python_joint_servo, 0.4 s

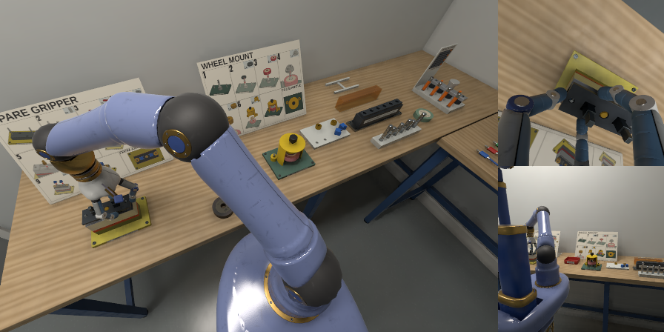R joints -36 39 27 80 -17 67 -35, 376 426 96, -3 -1 -100, -17 99 0, 51, tips 0 -31 146, 30 18 146, -29 18 147. Torso joints 531. Base. Head -14 54. Camera 11 133 666, 57 -14 -81, -24 -97 0
arm.servo_j([-0.627, 0.687, 0.467, 1.391, -0.292, 1.161, -0.617])
arm.gripper.move(0.051)
arm.move_thumb(0.000, -0.031, 0.146)
arm.move_index(0.030, 0.018, 0.146)
arm.move_middle(-0.029, 0.018, 0.147)
torso.move(0.531)
base.move(0.000, 0.000, 0.000)
head.move(-0.246, 0.943)

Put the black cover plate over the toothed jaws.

arm.servo_j([-0.625, 0.693, 0.464, 1.405, -0.296, 1.141, -0.616])
arm.gripper.move(0.035)
arm.move_thumb(0.000, -0.025, 0.145)
arm.move_index(0.013, 0.012, 0.140)
arm.move_middle(-0.013, 0.013, 0.142)
